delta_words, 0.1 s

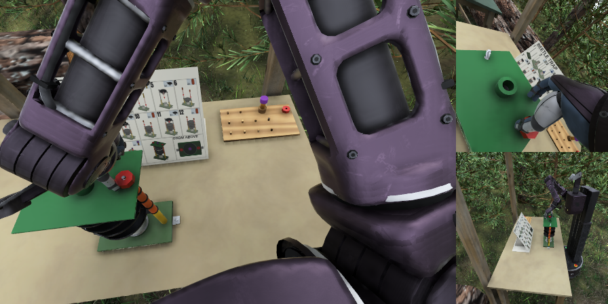R -214 339 181, 0 100 0, -51 0 86, 47, tips 15 6 105, 20 65 106, 5 65 105, -8 34 55, -18 33 50. Base. Camera 631, 0 84 55, 100 0 0

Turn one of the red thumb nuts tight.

R right 3 away 17 tipaway 0 close 12t498513499i500500500m500500500r500500500l500500500 B500500500
